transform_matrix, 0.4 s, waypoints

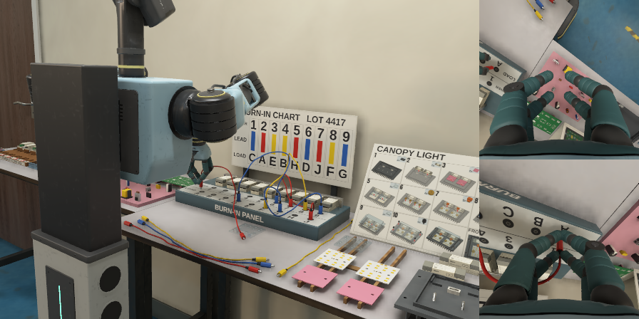R 473 143 104, 20 9 -98, -37 93 1, 0, tips 19 -2 131, 19 7 132, -19 9 132, -19 -7 131. L 364 348 234, -17 -12 -98, -57 82 0, 16, tips 19 16 131, 19 -16 131, -19 -16 131, -19 16 131. Base. Camera -661 -820 504, 80 56 -22, 58 -81 3
right matrix: -0.908 -0.371 0.195 0.473 -0.361 0.929 0.086 0.143 -0.213 0.007 -0.977 0.104; gripper: 0.000; thumb: 0.019 -0.002 0.131; index: 0.019 0.007 0.132; middle: -0.019 0.009 0.132; ring: -0.019 -0.007 0.131
left matrix: -0.801 -0.573 -0.174 0.364 -0.559 0.820 -0.123 0.348 0.213 -0.001 -0.977 0.234; gripper: 0.016; thumb: 0.019 0.016 0.131; index: 0.019 -0.016 0.131; middle: -0.019 -0.016 0.131; ring: -0.019 0.016 0.131
base: 0.000 0.000 0.000

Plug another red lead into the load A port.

right matrix: -0.907 -0.371 0.200 0.483 -0.361 0.928 0.088 0.146 -0.218 0.008 -0.976 0.092; thumb: 0.019 0.024 0.114; index: 0.019 -0.031 0.103; middle: -0.019 -0.028 0.105; ring: -0.019 0.028 0.104
left matrix: -0.801 -0.573 -0.174 0.364 -0.559 0.820 -0.124 0.348 0.213 -0.002 -0.977 0.235; middle: -0.019 -0.017 0.131
